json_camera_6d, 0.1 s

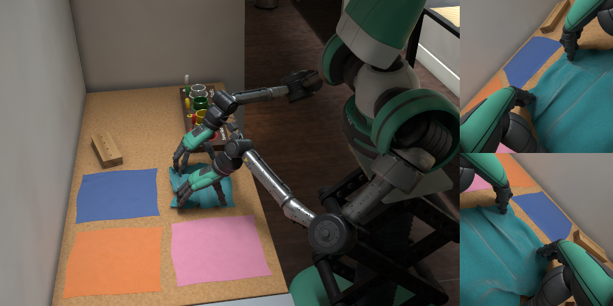R -101 42 1635, 2 83 56, -92 23 -31, 96, tips 15 -13 123, 21 103 125, 4 106 125, -12 105 122, -28 102 103. L -76 137 1496, 1 83 55, 100 5 -8, 96, tips 15 13 123, 21 -106 124, 4 -106 125, -13 -107 122, -29 -104 102. Base. Camera 1763, -1 -83 -56
{"right": {"position": [-0.101, 0.042, 1.635], "rotation": [0.389, 0.511, -0.767, -0.921, 0.232, -0.312], "gripper": 0.096, "thumb": [0.015, -0.013, 0.123], "index": [0.021, 0.103, 0.125], "middle": [0.004, 0.106, 0.125], "ring": [-0.012, 0.105, 0.122], "little": [-0.028, 0.102, 0.103]}, "left": {"position": [-0.076, 0.137, 1.496], "rotation": [0.092, -0.550, 0.830, 0.996, 0.046, -0.080], "gripper": 0.096, "thumb": [0.015, 0.013, 0.123], "index": [0.021, -0.106, 0.124], "middle": [0.004, -0.106, 0.125], "ring": [-0.013, -0.107, 0.122], "little": [-0.029, -0.104, 0.102]}, "base": [0.000, 0.000, 0.000]}

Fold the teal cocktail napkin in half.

{"right": {"position": [-0.101, 0.043, 1.636], "rotation": [0.389, 0.511, -0.767, -0.921, 0.233, -0.312], "gripper": 0.096, "thumb": [0.015, -0.010, 0.123], "index": [0.021, 0.104, 0.125], "middle": [0.004, 0.105, 0.126], "ring": [-0.012, 0.105, 0.122], "little": [-0.028, 0.103, 0.103]}, "left": {"position": [-0.076, 0.139, 1.497], "rotation": [0.092, -0.550, 0.830, 0.996, 0.042, -0.083], "gripper": 0.096, "thumb": [0.015, 0.013, 0.123], "index": [0.021, -0.106, 0.124], "middle": [0.005, -0.107, 0.126], "ring": [-0.013, -0.107, 0.122], "little": [-0.029, -0.105, 0.102]}, "base": [0.000, 0.000, 0.000]}
